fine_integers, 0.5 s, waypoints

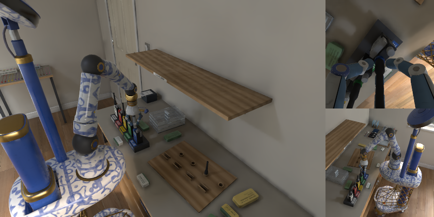R 386 209 170, 0 0 -100, -99 -15 0, 26, tips 0 -21 146, 18 11 146, -19 10 146. Base. Camera -4 -787 915, 44 73 -51, 85 -53 -2
38594,20946,16974,23851,-20445,32,2641,0,-2136,14642,1817,1057,14620,-1856,1033,14617,0,0,0

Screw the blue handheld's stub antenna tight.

38586,20954,16962,23792,-20522,28,1554,0,-1451,14644,1299,788,14624,-1327,763,14623,-9,-11,0
